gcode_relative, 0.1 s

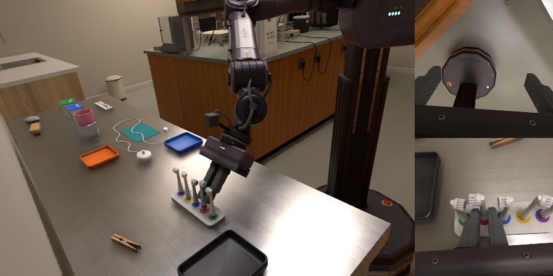R 618 -591 46, 51 -49 -70, -68 -74 2, 10. L 503 -99 296, 0 0 -100, 0 -100 0, 110. Camera 1079 -501 417, -88 -14 -45, -10 99 -11

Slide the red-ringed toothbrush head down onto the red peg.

T1 G91 G1 X0.1 Y0.2 Z-2.4 A0.0 B0.0 C0.0 S0.0
